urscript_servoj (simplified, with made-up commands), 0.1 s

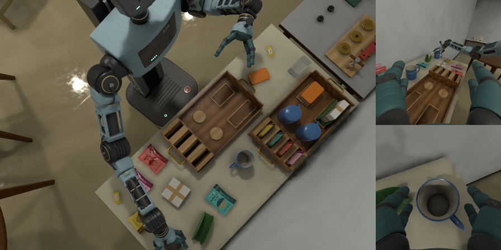R joints 36 41 -6 57 24 -54 107, 639 -596 877, 61 -35 -71, -51 -86 0, 100, tips 19 -58 131, 19 58 131, -19 58 131, -19 -58 131. L joints -9 16 25 141 -79 80 -125, 365 142 1093, 36 -93 -8, -92 -37 12, 112, tips 19 66 131, 19 -66 131, -19 -66 131, -19 66 131. Torso joints 682. Base. Camera 483 -275 2021, -10 11 -99, 78 62 -1
right: servoj([0.6368, 0.7115, -0.0986, 1.0033, 0.4221, -0.9418, 1.8613])
right: rq_move(28)
right: set_thumb([0.019, -0.058, 0.131])
right: set_index([0.019, 0.058, 0.131])
right: set_middle([-0.019, 0.058, 0.131])
right: set_ring([-0.019, -0.058, 0.131])
left: servoj([-0.1653, 0.2855, 0.4287, 2.4649, -1.3836, 1.3978, -2.1900])
left: rq_move(0)
left: set_thumb([0.019, 0.066, 0.131])
left: set_index([0.019, -0.066, 0.131])
left: set_middle([-0.019, -0.066, 0.131])
left: set_ring([-0.019, 0.066, 0.131])
set_torso([0.682])
set_base([0.000, 0.000, 0.0000])

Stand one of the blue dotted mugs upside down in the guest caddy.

right: servoj([0.6495, 0.6907, -0.1071, 0.9334, 0.4274, -0.8812, 1.8273])
right: rq_move(29)
right: set_thumb([0.019, -0.058, 0.130])
